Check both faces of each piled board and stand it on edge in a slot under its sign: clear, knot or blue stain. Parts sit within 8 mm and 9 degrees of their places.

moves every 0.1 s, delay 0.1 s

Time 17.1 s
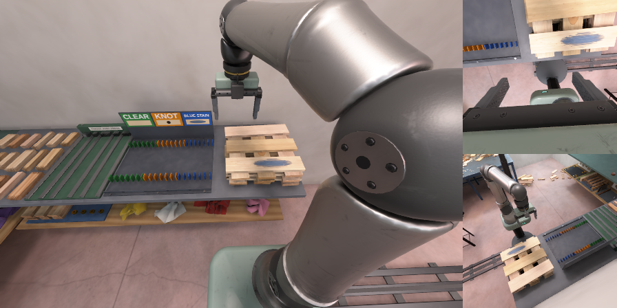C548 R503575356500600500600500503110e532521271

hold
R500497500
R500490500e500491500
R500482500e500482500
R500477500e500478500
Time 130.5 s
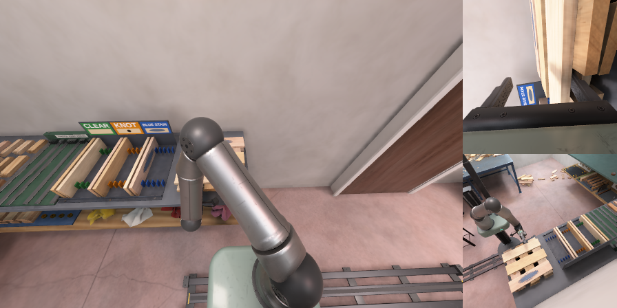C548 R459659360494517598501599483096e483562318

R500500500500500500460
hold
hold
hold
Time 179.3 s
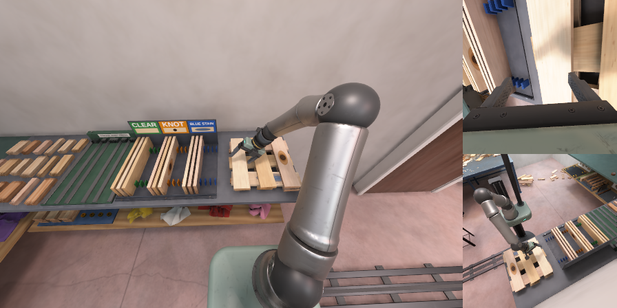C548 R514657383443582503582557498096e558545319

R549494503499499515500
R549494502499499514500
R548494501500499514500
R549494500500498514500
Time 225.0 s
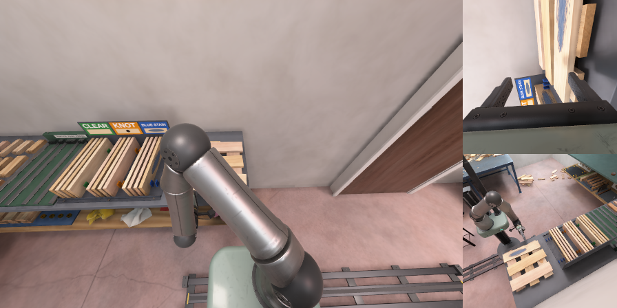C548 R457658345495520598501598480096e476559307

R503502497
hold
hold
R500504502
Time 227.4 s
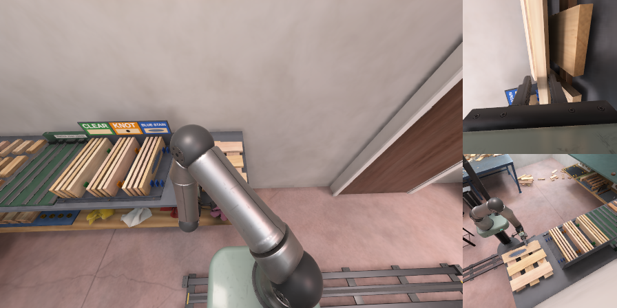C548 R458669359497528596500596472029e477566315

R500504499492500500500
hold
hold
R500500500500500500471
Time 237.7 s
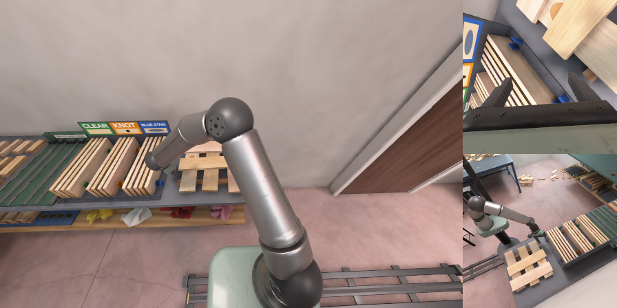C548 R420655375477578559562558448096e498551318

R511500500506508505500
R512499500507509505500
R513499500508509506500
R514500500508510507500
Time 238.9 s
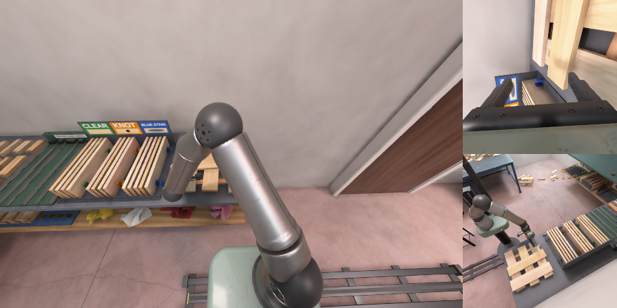C548 R442655374492540591516591462096e492553317

R529507497513506507500
R526508496511504506500
R518507497507502503500
R510504498503501501500
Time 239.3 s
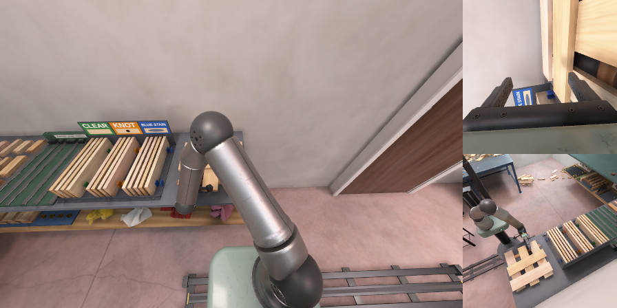C548 R455658373497521598503598479096e488561321

R504501499
R501501500
hold
hold
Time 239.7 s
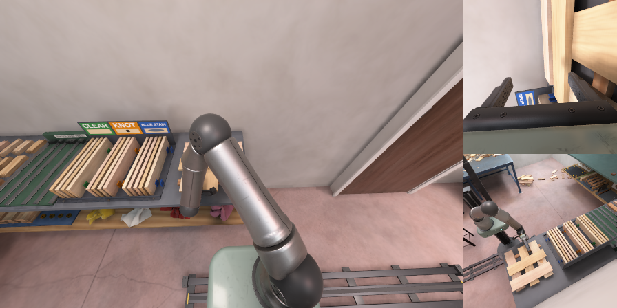C548 R457659372497518598502598482096e487563322

R500500500
hold
R500502501501500500500
R500506502
R500512507
R500518515
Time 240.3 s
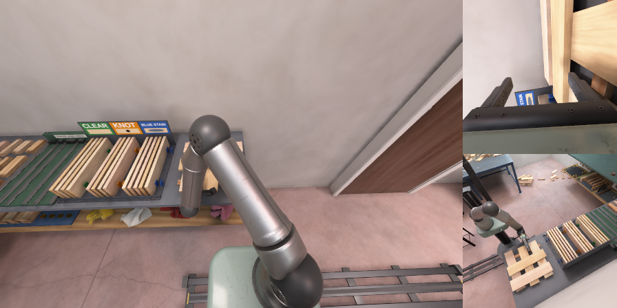C548 R457660373497517598502598483096e486564323

R500518522
R499510524
R500503522
R500501519
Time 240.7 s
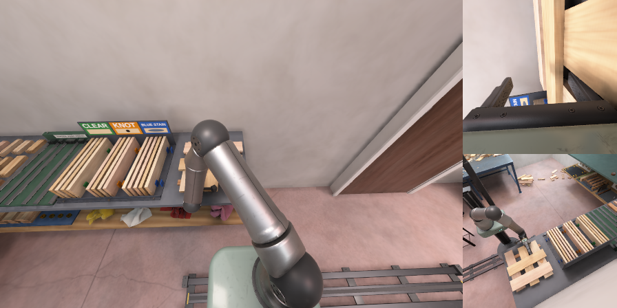C548 R457667381498517599502599483096e486571327

R500500513
R499500507
R500500504
R500500502
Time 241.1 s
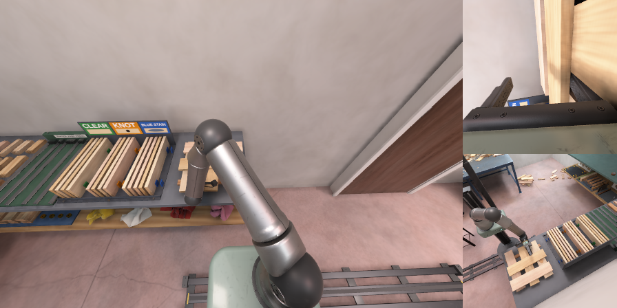C548 R457667387497517598502599483096e487571328

hold
R500500500500500500460
hold
hold
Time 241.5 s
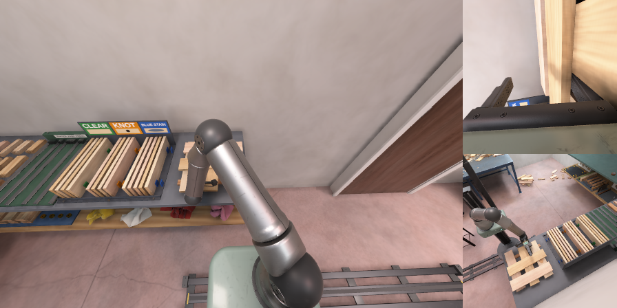C548 R457667388497517598502598483082e488571329

hold
R500500500499501500489
R501501500496505499500
R501503499492509498489
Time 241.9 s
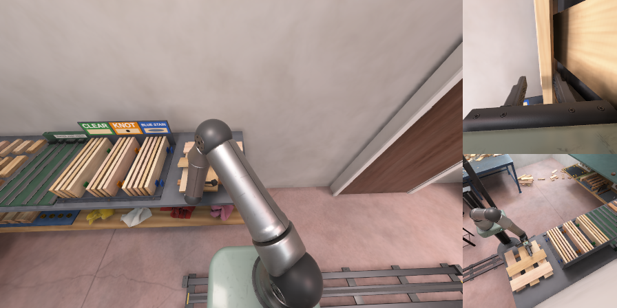C548 R457667388498518598502598483045e488571328

R501504499490511497500
R502504500490511496489
R501504500491511496500
R501504499491510496500
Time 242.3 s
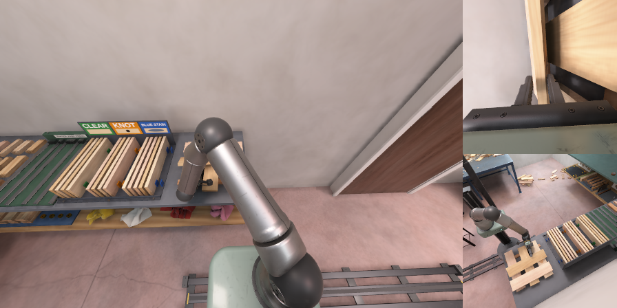C548 R458669388514531594502595469024e488569327

R500503498494506497500
hold
R500500500
R500499500500500500476
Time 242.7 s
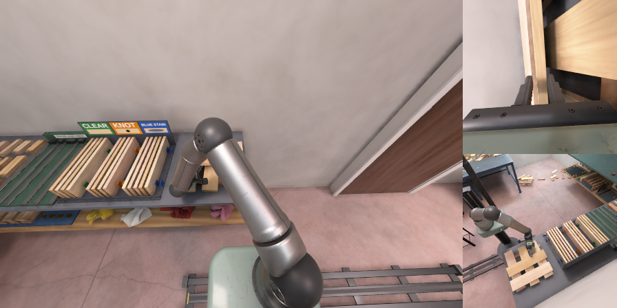C548 R458670387524538589503592460024e488569327

hold
R500500500
R500501500
hold
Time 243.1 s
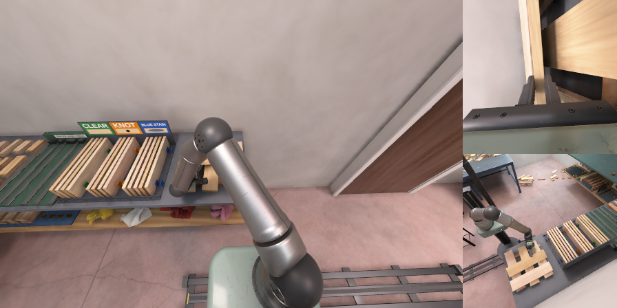C548 R458670387524538589502592461015e488569327

hold
R500497500497500500500
R500491501494499500500
R500482502491499499500
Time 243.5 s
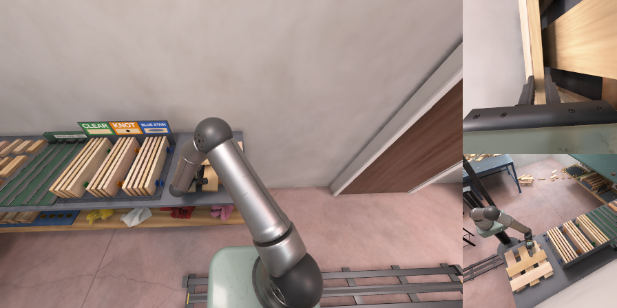C548 R458669387524539589502591459015e488568327

R499475502488500498500
R499473501486500498500
R499474499486499499500
R498476497486498499500
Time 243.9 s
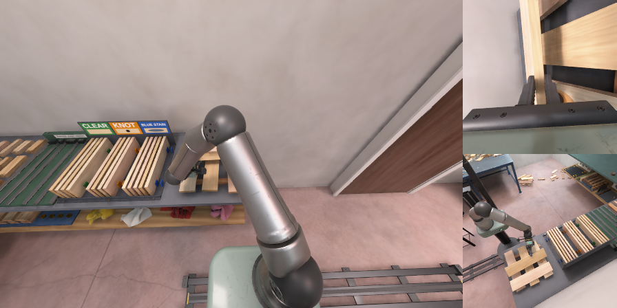C548 R458660388524554581504583444015e497557324

R496479496486498498500
R496481494486497498500
R496483491486497498500
R495484489487496498500
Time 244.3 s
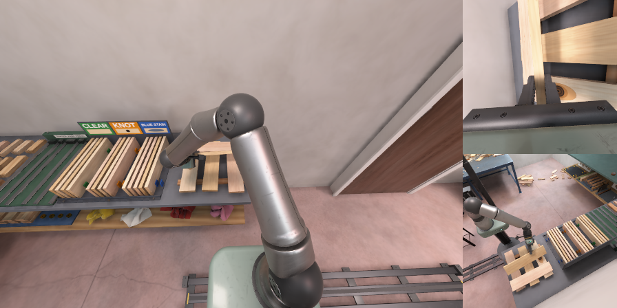C548 R456651386523570568507568427015e505549320

R493487487486495497500
R492488484485495497500
R491490481484494497500
R489493479483493496500
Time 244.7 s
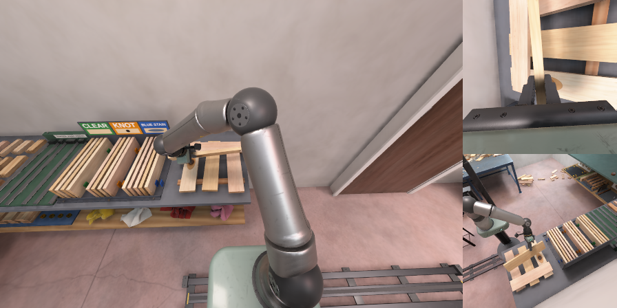C548 R453645380521583552514550415015e510546319

R488495477483493496500
R488496477484493495500
R488497477484493495500
R487499478484493495500
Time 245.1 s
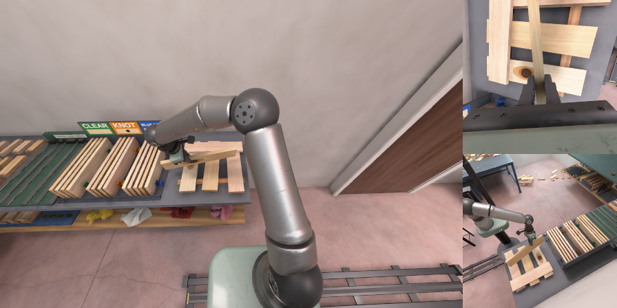C548 R448642370522592532526526407015e511548322

R488500482485494495500
R492500488489496495500
R495500494493498497500
R498499497497499498500
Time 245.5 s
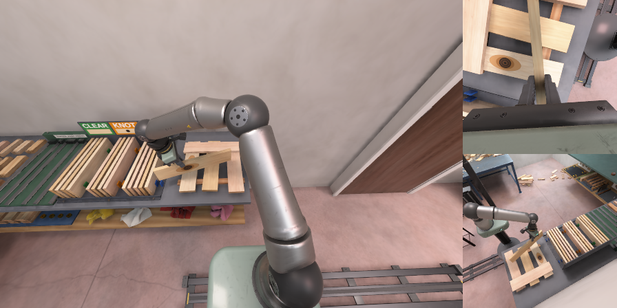C548 R444642363525596514535505406015e508554326

hold
hold
hold
R500492501
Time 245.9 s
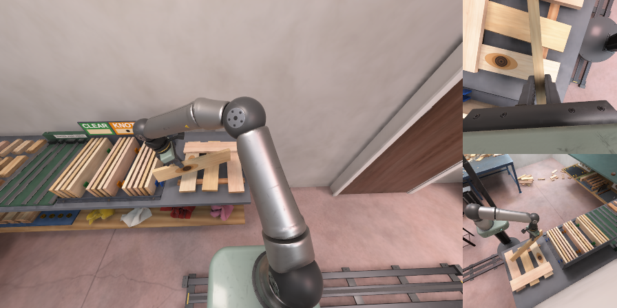C548 R443642362527596510536500407015e507555327

R500486501
R500489500
hold
hold
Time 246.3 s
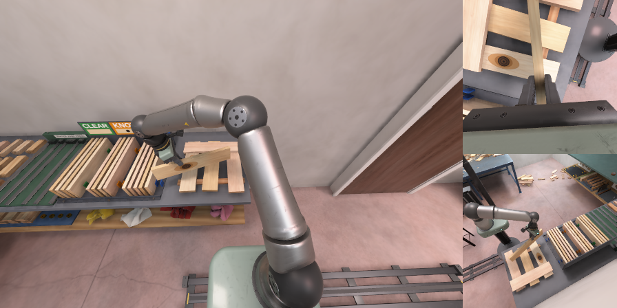C548 R443638362527596511536500407015e507554326

B500501500
B500507500
B500519500
B500532500
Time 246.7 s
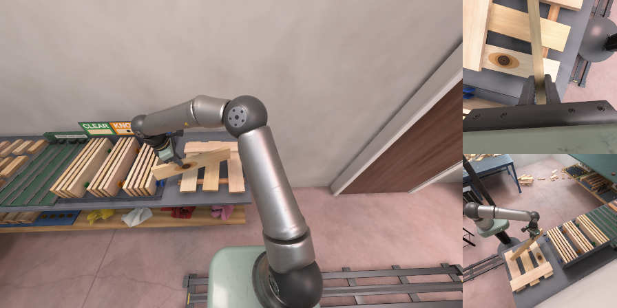C548 R443638362527596510536500407015e508554326

B499543501
B499552501
B501559500
B501562500
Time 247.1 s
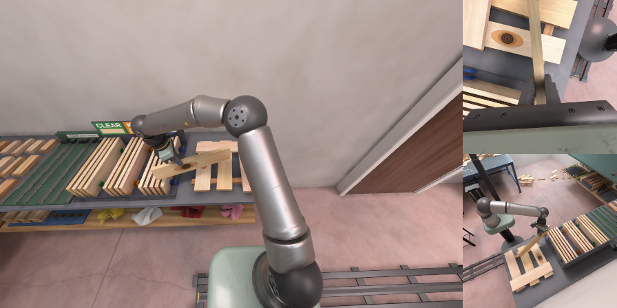C548 R443638362527596511536500407015e510554326

B499562501
B499559501
B500554500
B500546500
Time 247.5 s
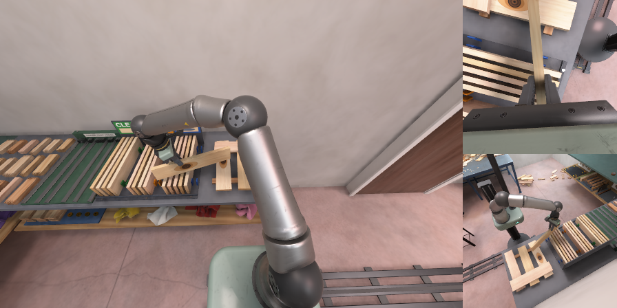C548 R443638362527596511536500407015e511554326

B500535501
B500523501
B500511500
hold
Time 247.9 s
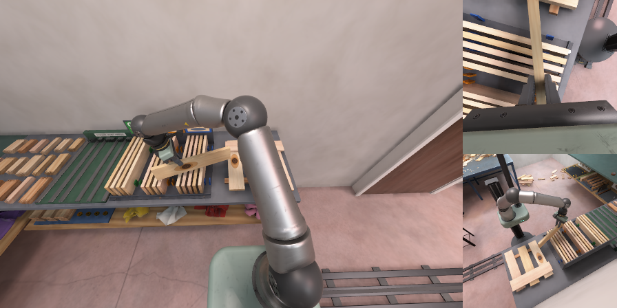C548 R443639362528596510536500407015e508554326

hold
hold
hold
hold
R498499501500498500500
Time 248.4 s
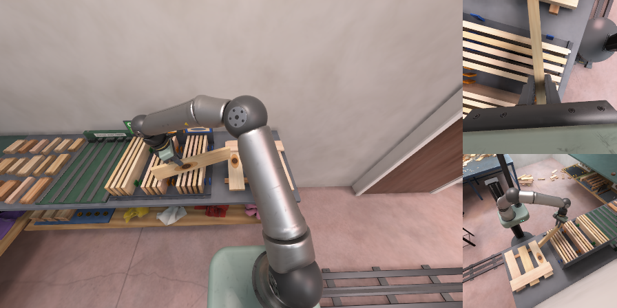C548 R443639362527596510536500407015e507554326

R496498502500495500500
R494498504501490500500
R491498504501486501500
R489498503500484501500
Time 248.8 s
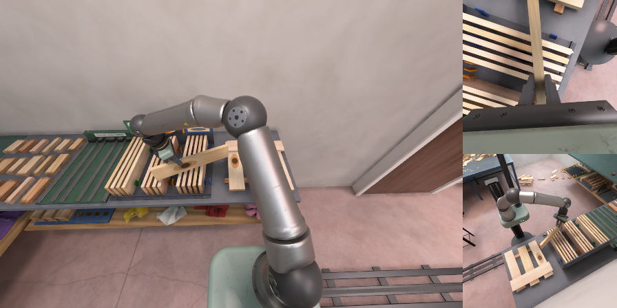C548 R441638363526596513544500410015e507554326

R488499502500483501500
R488499501501482501500
R488499501501482501500
R489500502501483501500
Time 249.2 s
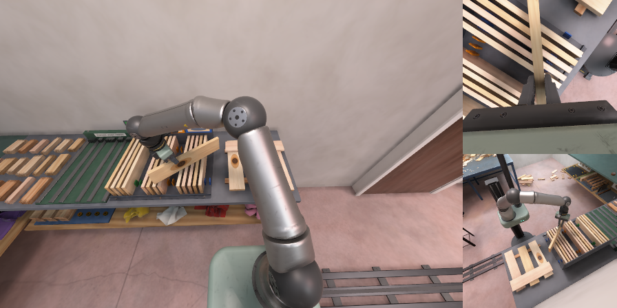C548 R436638364520596519566502425015e507555327

R489501502500483501500
R489500502501483502500
R490501503501483502500
R490501505501482501500
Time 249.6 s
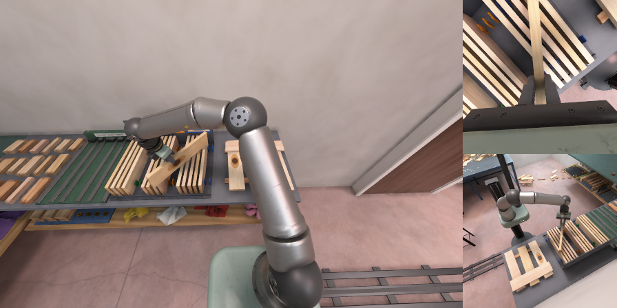C548 R431638365511596524583504445015e508556328

R489501506501482501500
R490501507501483501500
R490501508501483501500
R490503511501483501500
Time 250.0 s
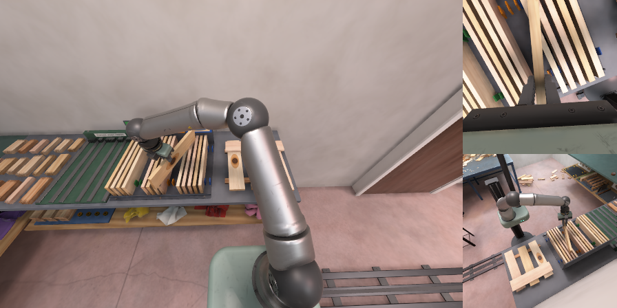C548 R426639367502596527595506470015e509558330

R490505513502483501500
R491512514502484502500
R492521514501487501500
R496530512501492501500
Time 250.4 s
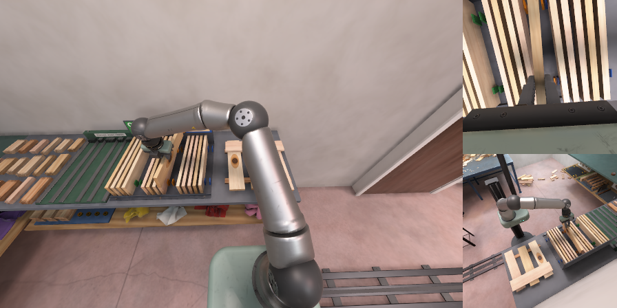C548 R422642373493596528600509496015e511562334

R498535508
R500533505
R500528503
R500522502
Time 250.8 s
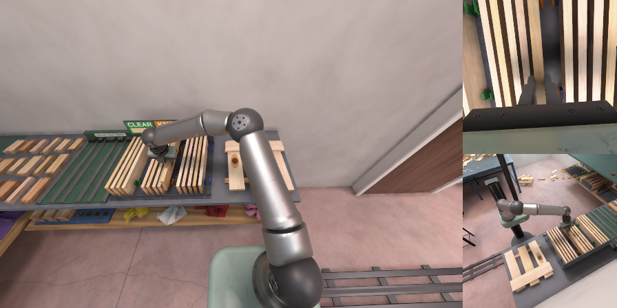C548 R421656377490595528600509503015e509570338

R500518502500500499500
R499514501500500498500
R499511500501500497500
R499507500
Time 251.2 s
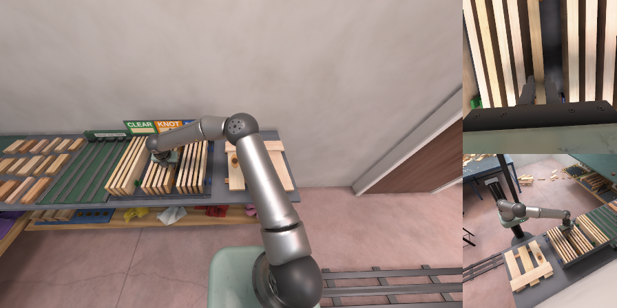C548 R421665378492596528600508503015e507575340

R499505500501500499500
hold
hold
R500502499500500500510
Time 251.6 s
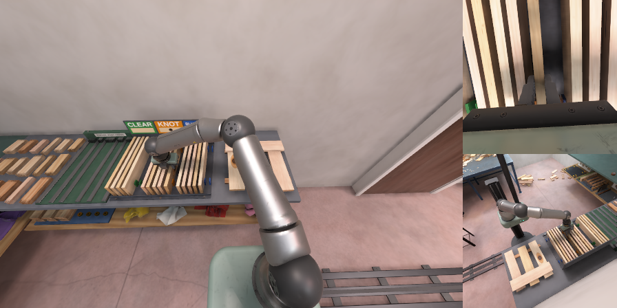C548 R420667378494596529600506503015e504576340

R500502499500500500506
hold
hold
R500499500
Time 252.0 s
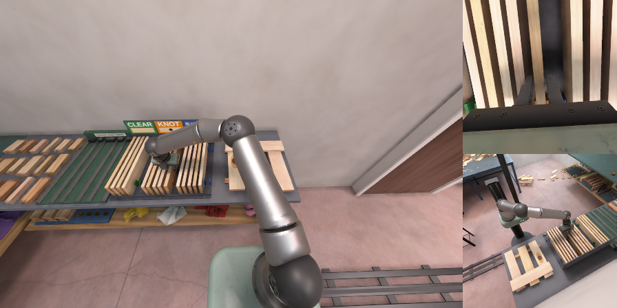C548 R420668378494596529600506503021e504576340

R500497501
R500492501
R501482500
R503474501500501501540
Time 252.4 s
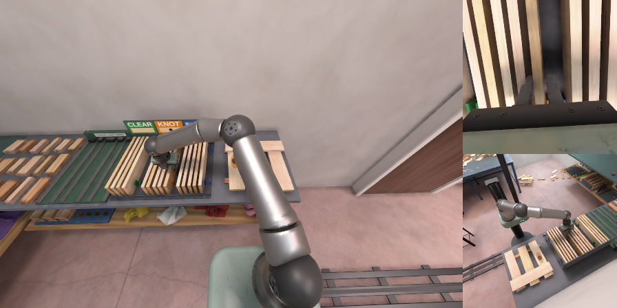C548 R420666378494596529600506503021e505575340

R515474506503505505540
R528479511506509509540
R535485513507511512539
R534492512506512512500
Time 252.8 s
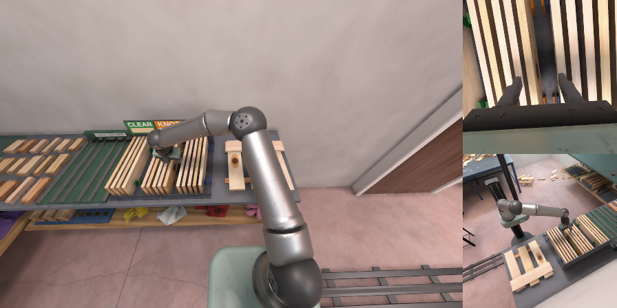C548 R427656380489593534599513496066e513566337

R532496512505512511500
R531496511505512510500
R528497510505511510500
R526498510504510509500
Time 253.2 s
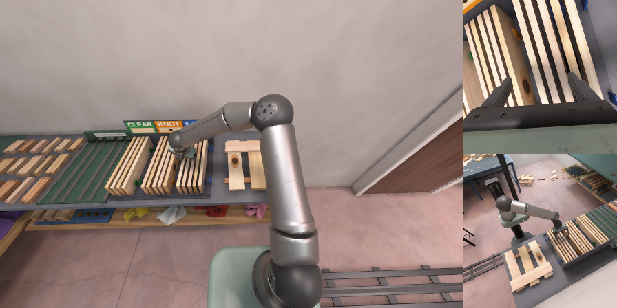C548 R439653385481588543594529482096e526556333

R524498509504509508500
R523499508504509508500
R521499507503508508500
R521499508503508507500e515497497
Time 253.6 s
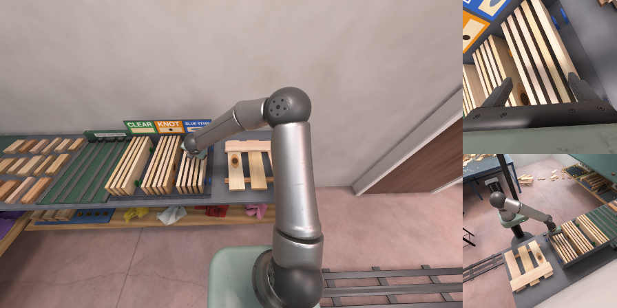C548 R452652389476581553584544470096e532550328

R521499508503508507500e517499499
R521500507503508507500
R523500508504509508500
R524500509505510509500
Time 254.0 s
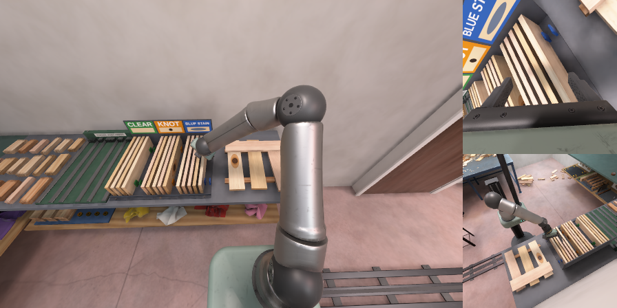C548 R461652392474576560575555463096e538549327

R526500509505510509500
R529500509505511510500e532512506
R532501510506512511500e536516508
R534502511507512511500e536519507
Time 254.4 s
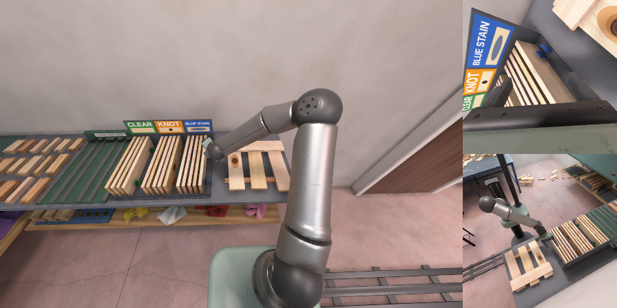C548 R473652396474567569560567457096e550552329

R533501511508512512500e535522506
R534501511508513512500e535524506
R535503510508512511500
R535504509509512511500
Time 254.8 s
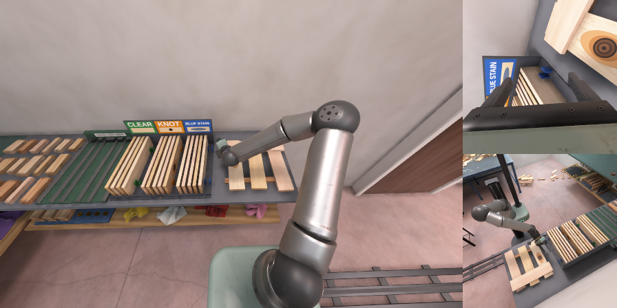C548 R488652401478555581538581456096e566561332

R535504508510512511500
R535505508511511510500
R535506507512511509500
R535508505512511508500e525536503
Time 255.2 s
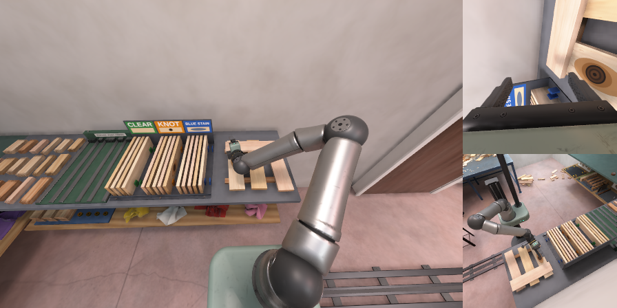C548 R503654404485539591517592464096e579573333

R532509503512510507500e521535503
R528509502511508505500e514530503
R517506501507505503500
R510504499504503502500
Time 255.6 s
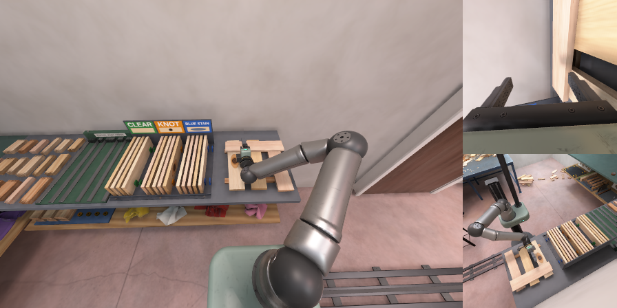C548 R517658406496521598503598479096e587587334

R504502499
hold
hold
R500504502
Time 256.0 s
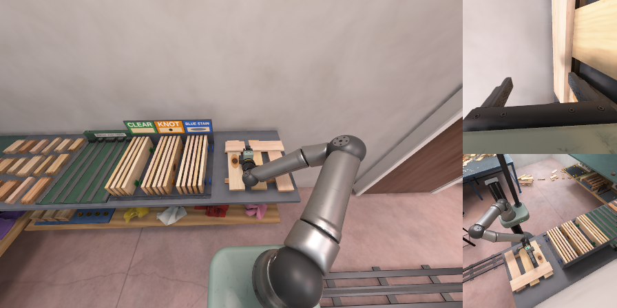C548 R520659406498517598500598483096e589591334

R500509505
R500516512
R500519519
R500515523
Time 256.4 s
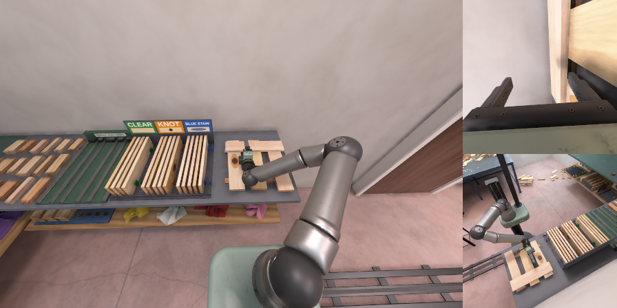C548 R520663408498517598500598483096e588594336

R499506523
R499501520
R499500516
R500500510
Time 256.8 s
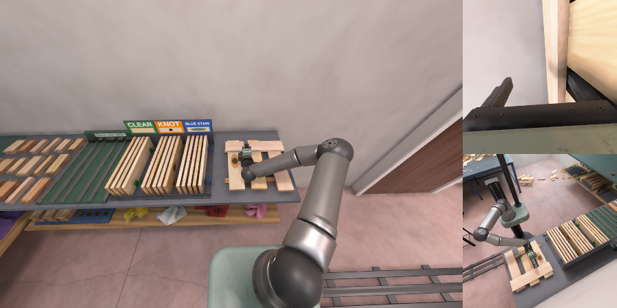C548 R520667418498517598500598483096e585597338

R500500506
hold
hold
R500500500500500500460
